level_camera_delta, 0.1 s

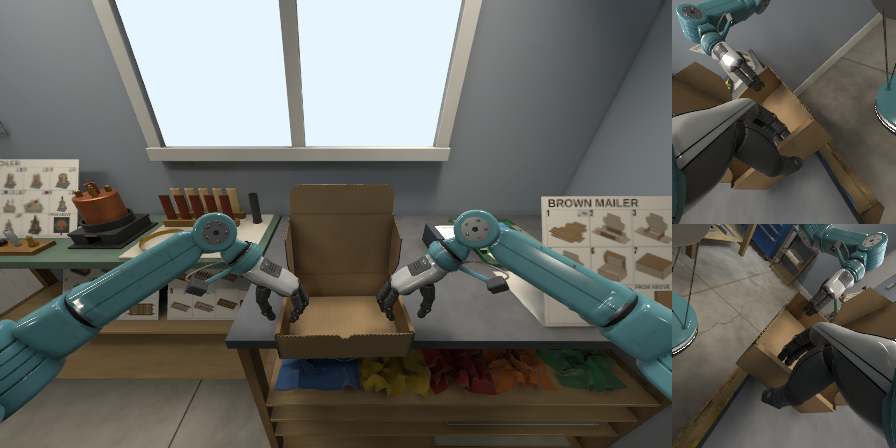R 145 395 328, 0 100 0, -100 0 -2, 50, tips 15 10 125, 21 74 125, 4 77 125. L -112 397 324, -2 100 -1, -100 -2 -1, 29, tips 15 -23 125, 21 -67 125, 4 -67 125. Base. Head 0 29. Camera 1260, 0 48 88, 100 0 0

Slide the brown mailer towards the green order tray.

R500500500500500500492t500505500i500495500m500495500 L500500500500500500491t500494500i500505500m500505500 B500500500
